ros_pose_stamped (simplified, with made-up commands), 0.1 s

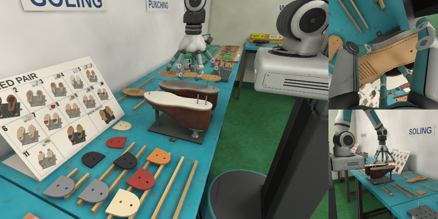R 395 91 993, 0 0 -100, -13 99 0, 82, tips 0 -49 146, 101 -33 138, 29 39 147, -29 40 147, -102 -33 138. Base. Camera 208 773 1209, 36 -80 -48, -91 -40 -1
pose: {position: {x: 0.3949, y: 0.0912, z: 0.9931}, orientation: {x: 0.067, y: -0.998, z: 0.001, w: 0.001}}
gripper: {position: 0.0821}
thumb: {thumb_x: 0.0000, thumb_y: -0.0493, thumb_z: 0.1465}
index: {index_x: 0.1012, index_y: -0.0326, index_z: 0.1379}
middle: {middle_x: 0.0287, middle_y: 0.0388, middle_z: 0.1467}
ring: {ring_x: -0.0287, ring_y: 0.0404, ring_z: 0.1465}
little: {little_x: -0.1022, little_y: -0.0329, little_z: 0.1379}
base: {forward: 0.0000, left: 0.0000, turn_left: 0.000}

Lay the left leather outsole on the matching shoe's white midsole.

pose: {position: {x: 0.3959, y: 0.0909, z: 0.9894}, orientation: {x: 0.067, y: -0.998, z: 0.001, w: 0.001}}
gripper: {position: 0.0674}
thumb: {thumb_x: 0.0000, thumb_y: -0.0458, thumb_z: 0.1458}
index: {index_x: 0.1013, index_y: -0.0326, index_z: 0.1378}
middle: {middle_x: 0.0282, middle_y: 0.0362, middle_z: 0.1464}
ring: {ring_x: -0.0276, ring_y: 0.0372, ring_z: 0.1459}
little: {little_x: -0.1019, little_y: -0.0327, little_z: 0.1381}
base: {forward: -0.0001, left: 0.0001, turn_left: 0.000}
